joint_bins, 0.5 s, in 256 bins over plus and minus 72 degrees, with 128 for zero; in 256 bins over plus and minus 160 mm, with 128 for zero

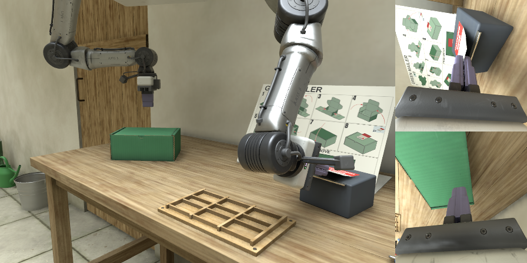R joints -21 34 -98 122 -25 -91 -2, -131 -93 190, 0 0 -100, -99 -14 0, 0. L joints 34 33 -86 49 51 -109 -101, 299 458 103, -71 62 -33, 25 -22 -94, 0. Torso joints 632. Base. Camera 938 347 291, -96 -22 -18, -22 97 0

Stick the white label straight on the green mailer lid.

128 128 128 128 128 128 128 0 149 130 97 142 171 118 148 1 128 128 128 128
